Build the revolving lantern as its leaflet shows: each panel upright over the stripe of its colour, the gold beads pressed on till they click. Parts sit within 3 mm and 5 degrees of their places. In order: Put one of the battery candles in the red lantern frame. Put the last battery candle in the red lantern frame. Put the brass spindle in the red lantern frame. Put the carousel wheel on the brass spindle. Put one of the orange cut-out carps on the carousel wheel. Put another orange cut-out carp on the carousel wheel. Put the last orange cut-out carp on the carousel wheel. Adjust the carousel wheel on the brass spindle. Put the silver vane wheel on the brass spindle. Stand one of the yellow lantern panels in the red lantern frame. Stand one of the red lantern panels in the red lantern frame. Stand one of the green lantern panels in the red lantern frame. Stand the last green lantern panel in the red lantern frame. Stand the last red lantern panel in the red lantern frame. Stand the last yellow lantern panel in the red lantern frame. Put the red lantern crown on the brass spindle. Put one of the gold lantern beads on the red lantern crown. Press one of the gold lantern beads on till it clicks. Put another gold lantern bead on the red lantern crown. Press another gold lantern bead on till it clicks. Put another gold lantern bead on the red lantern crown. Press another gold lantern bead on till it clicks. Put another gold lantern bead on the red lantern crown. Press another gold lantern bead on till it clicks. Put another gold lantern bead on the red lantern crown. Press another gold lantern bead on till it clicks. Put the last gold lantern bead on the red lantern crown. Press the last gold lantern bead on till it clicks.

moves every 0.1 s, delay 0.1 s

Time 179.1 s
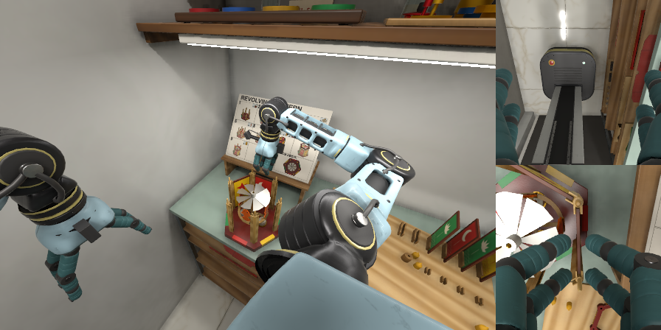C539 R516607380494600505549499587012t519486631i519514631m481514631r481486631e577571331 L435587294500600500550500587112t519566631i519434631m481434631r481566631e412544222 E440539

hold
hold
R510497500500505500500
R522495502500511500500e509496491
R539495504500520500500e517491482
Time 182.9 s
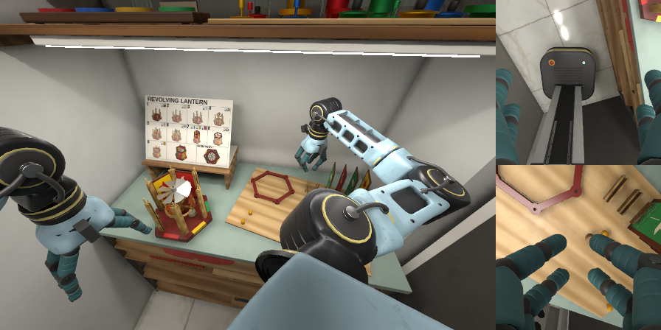C539 R558609387500600508596498529019t519482631i519517631m481517631r481483631e588569314 L435587294500600500550500587112t519566631i519434631m481434631r481566631e412544222 E440539

hold
hold
R508500500500504500500
R516502503500508500500
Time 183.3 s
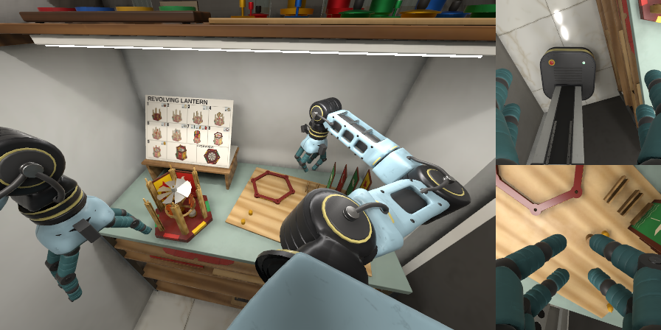C539 R558609387500600508596498529019t519482631i519517631m481517631r481483631e589569314 L435587294500600500550500587112t519566631i519434631m481434631r481566631e412544222 E440539

R527505507500514500500
R537507511501519500500
R545509513501523499500e499501502
R549510514501526499500e498502504
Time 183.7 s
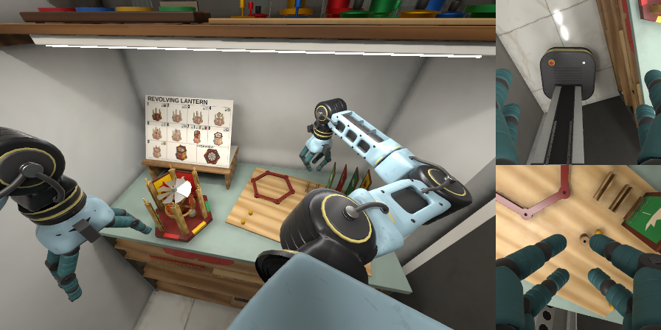C539 R566610390501600507599498514019t519482631i519517631m481517631r481483631e589568314 L435587294500600500550500587112t519566631i519434631m481434631r481566631e412544222 E440539

R551510514501527499500e497502506
R551510515501527499500
R550510514501526499500
R547510513501524499500
